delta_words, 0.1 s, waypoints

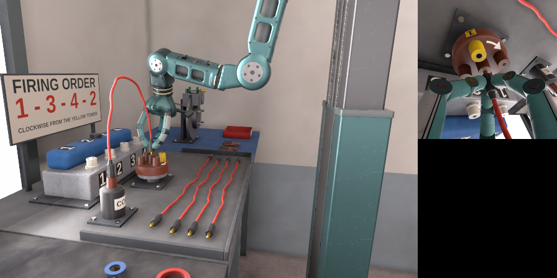R -167 212 856, -20 92 -33, -20 -37 -91, 10, tips 0 -11 150, 13 7 151, -13 7 150. Base. Camera 1130, 0 22 98, 100 -2 0

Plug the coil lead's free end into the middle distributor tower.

R right 1 down 9 tipaway 0 close 10t500508496i477490486m522493488 B500500500
